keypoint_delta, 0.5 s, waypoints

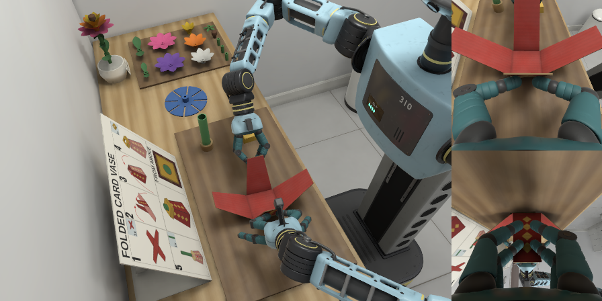R 23 783 579, 15 75 -65, 97 0 23, 9, tips 18 -13 131, 19 13 131, -19 13 131, -19 -13 131. L 64 799 401, -15 67 72, 98 -1 22, 13, tips 19 14 109, 19 -14 109, -19 -87 119, -19 87 119. Base. Camera 882, -6 78 62, 100 7 0

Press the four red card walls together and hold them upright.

R506524475497493490506493492t500501500i500500500m500500500r500500500 L496547525494437542485437539t500500500i500499499m500500500r500500500 B500500500
